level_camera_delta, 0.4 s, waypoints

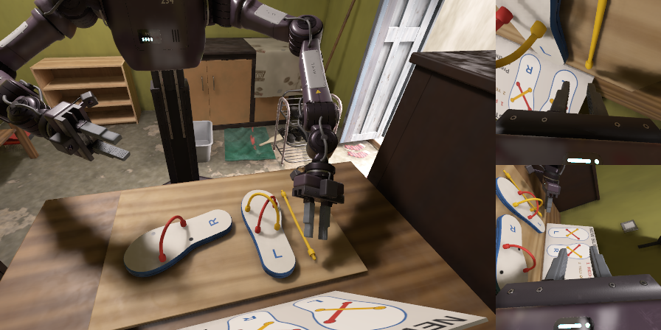R -240 266 391, 93 9 -35, 1 -97 -24, 36. L 163 440 333, -12 58 -80, 92 37 13, 28. Camera 511, 2 61 79, 100 -3 0

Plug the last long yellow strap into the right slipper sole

R471477496463503488500 L496515498490523457500
